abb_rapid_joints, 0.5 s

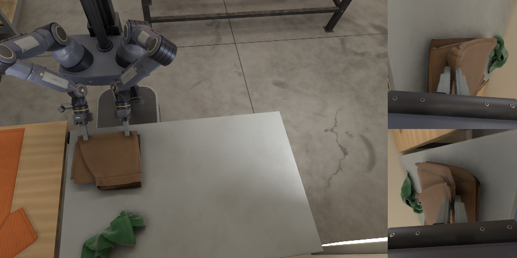R joints 2 56 21 127 -146 62 47, 494 -85 857, 77 2 -64, -64 -1 -77, 8. L joints 10 56 27 128 -146 65 43, 490 109 858, 76 2 -65, 65 1 76, 7. Torso joints 524. Base. Camera 1058 318 1998, -44 9 -89, 12 99 4
T_ROB_R: MoveAbsJ [2.4,55.9,21.3,126.6,-145.6,61.8,46.9], vmax, fine, tool0;
T_ROB_R: g_MoveTo 7.5;
T_ROB_L: MoveAbsJ [10.0,55.9,26.5,128.4,-145.7,64.8,43.0], vmax, fine, tool0;
T_ROB_L: g_MoveTo 7.4;
Set_torso [523.7];
Set_base [0.0,0.0,0.0];

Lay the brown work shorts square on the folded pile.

T_ROB_R: MoveAbsJ [2.4,56.0,21.3,127.4,-145.8,62.5,47.3], vmax, fine, tool0;
T_ROB_R: g_MoveTo 5.9;
T_ROB_L: MoveAbsJ [9.8,56.3,26.5,129.0,-145.8,65.8,43.5], vmax, fine, tool0;
T_ROB_L: g_MoveTo 6.3;
Set_base [0.1,0.1,0.0];
